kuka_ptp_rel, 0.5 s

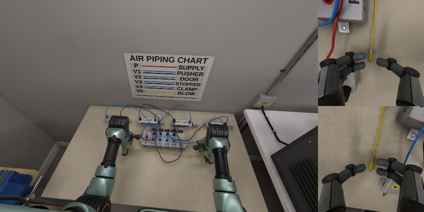R joints 6 -6 93 -6 -99 -20, 450 -205 30, 0 0 -100, 94 34 0, 21, tips 0 -20 130, 12 19 131, -12 19 131. L joints 6 -4 93 -4 -99 2, 452 214 31, -1 0 -100, -100 -3 1, 21, tips 0 20 130, 12 -19 131, -12 -19 130. Torso joints 810. Base. Camera 130 8 769, 66 7 -75, 10 -100 0

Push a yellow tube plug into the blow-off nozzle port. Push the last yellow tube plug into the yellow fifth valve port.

R: PTP_REL {A1 -0.18, A2 0.03, A3 0.07, A4 0.03, A5 0.13, A6 0.00}
L: PTP_REL {A1 -0.20, A2 -0.02, A3 0.20, A4 -0.03, A5 0.02, A6 -0.02}
L: GRIP(21.7)
